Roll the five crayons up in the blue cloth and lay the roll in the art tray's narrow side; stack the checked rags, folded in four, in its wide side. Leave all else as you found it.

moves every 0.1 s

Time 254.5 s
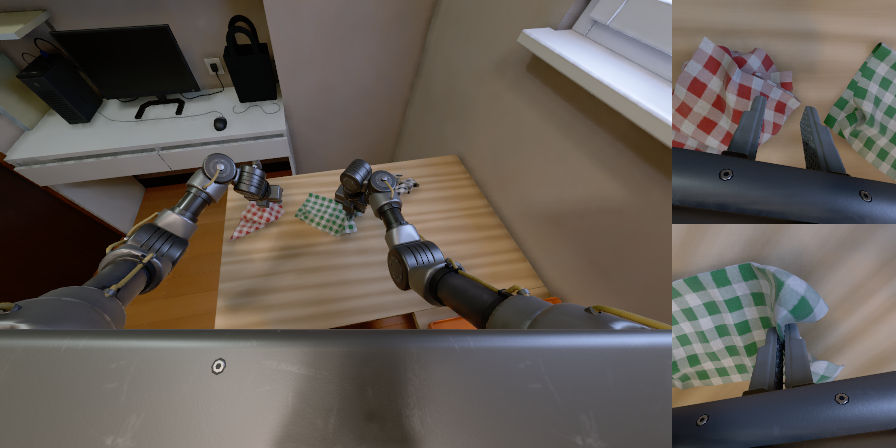C558 R514672369497600504590505456004e545618299 L443663379502591540600501493033e403609303 E500558

hold
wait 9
R500498500 L500498500
R500492500e500492501 L500492500e499492499
R500485500e501483501 L500484500e499484499
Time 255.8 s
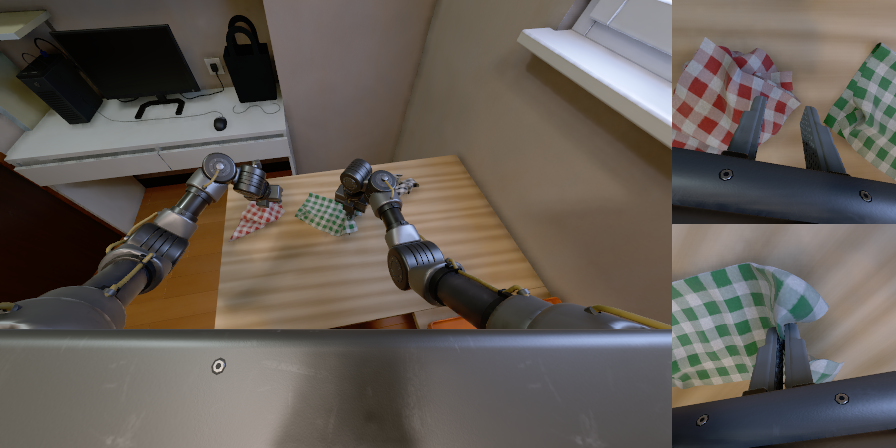C558 R514672369497600504590504456004e545618299 L443663379502592540600501493033e402609303 E500558

R500477500e500477500 L500477500e500478500
R501472499e498477499 L500473499e501476501
R500473499e498477499 L501473499e500476501
R500475500e499477500 L500474500e500476501
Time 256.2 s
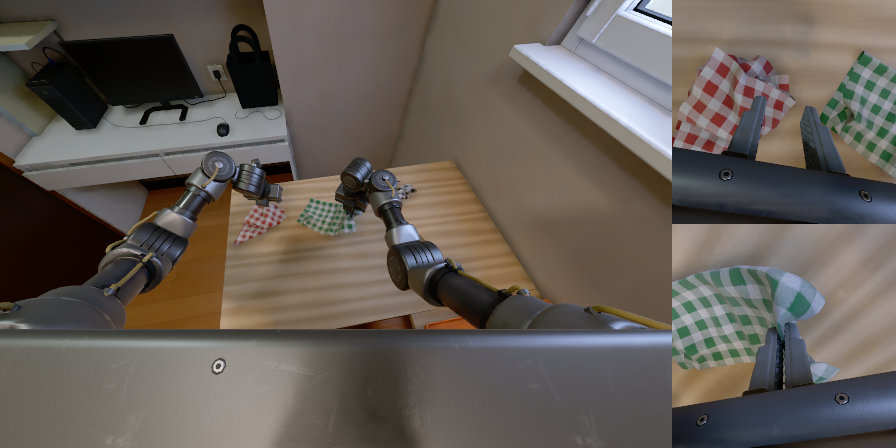C558 R514670369497600504590505456004e545617299 L443662379502591540600500493033e403608304 E500558

R500477500e500477500 L500477500e500477500
R500477500e500477500 L500478500e500478500
R500479500e500478500 L500479500e500478500
R500478500e500478500 L500478499e500478500
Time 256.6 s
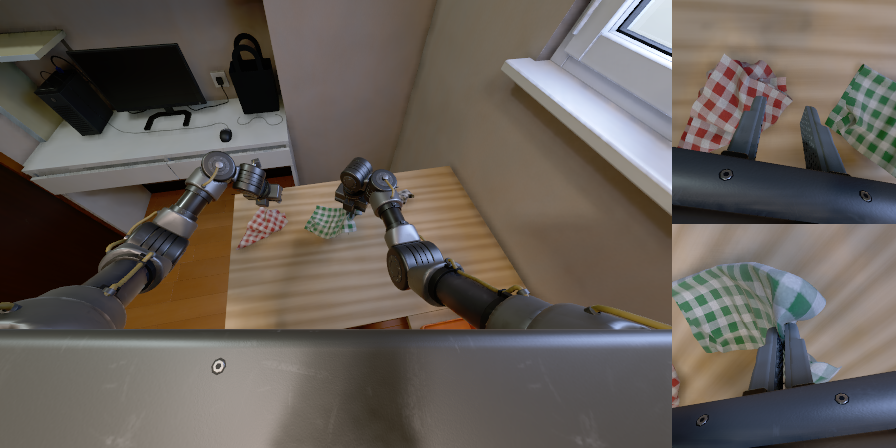C558 R514670369497600504590505456004e545618299 L443662379502591540600500493033e403609304 E500558

R500482500e502478501 L500481500e499479499
R500488500e503482501 L500488500e499484497
hold
hold
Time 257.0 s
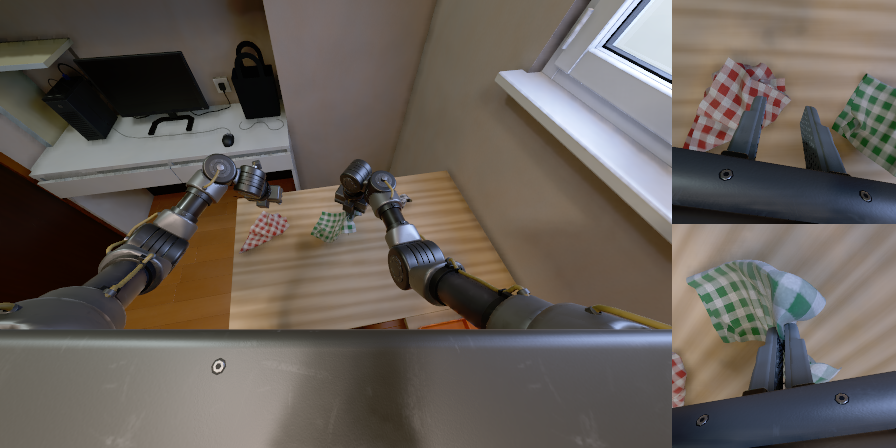C558 R514672369497600504590505456004e546618299 L443664379502591540600501493033e402610303 E500558

hold
hold
hold
hold
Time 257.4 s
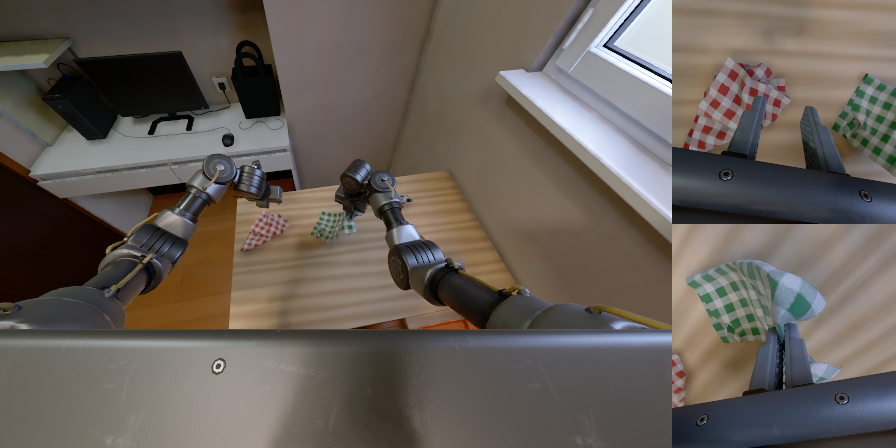C558 R514672369497600504590505456004e546618299 L443664379502591540600501493033e402610303 E500558

hold
hold
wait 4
Re499503496
Re498505492
